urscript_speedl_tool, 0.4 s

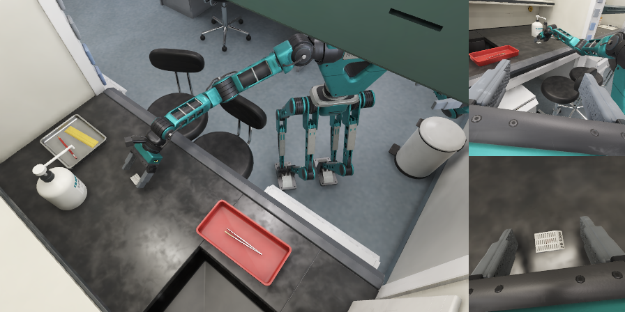R -380 898 480, -58 64 -51, -66 0 75, 85. L 557 650 613, -99 7 -9, -8 9 99, 94. Camera 926, -2 85 53, 100 3 0

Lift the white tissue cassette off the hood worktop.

speedl(in_tool([-0.019, -0.001, 0.016, -0.01, 0.00, 0.01]), a=5) # right
rq_move(39) # right
speedl(in_tool([0.000, 0.000, 0.000, 0.00, 0.00, 0.00]), a=5) # left
rq_move(0) # left
